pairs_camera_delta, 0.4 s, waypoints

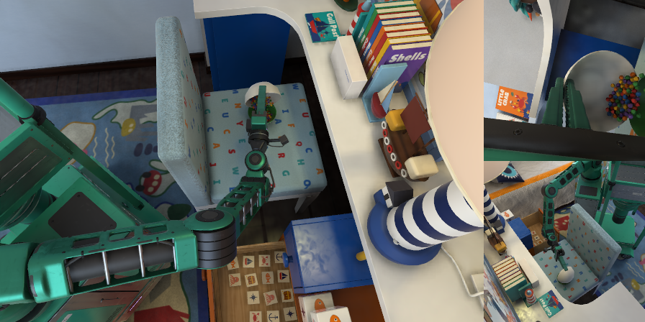R 73 -248 1080, 9 -93 34, 10 35 93, 5. Camera 1544, -1 -40 -92

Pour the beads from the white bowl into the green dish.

position x=+2 y=+15 z=-2 rotation rx=+6.4 ry=-1.0 rz=+0.4 grip=-5
